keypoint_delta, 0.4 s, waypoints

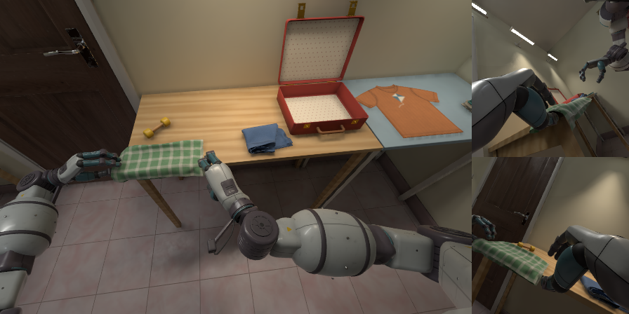R -89 527 311, -42 70 58, -22 -70 68, 55, tips 21 20 153, 30 96 154, 6 96 154. L -438 588 387, 85 42 33, -38 91 -17, 20, tips 22 -35 153, 30 -75 155, 6 -75 154. Base. Head -6 54. Camera 600, 0 81 59, 100 0 0

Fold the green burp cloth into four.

R500500500499497503501503497t500500500i500500500m500500500 L497503499506486502495513497t499492500i500508500m500508500
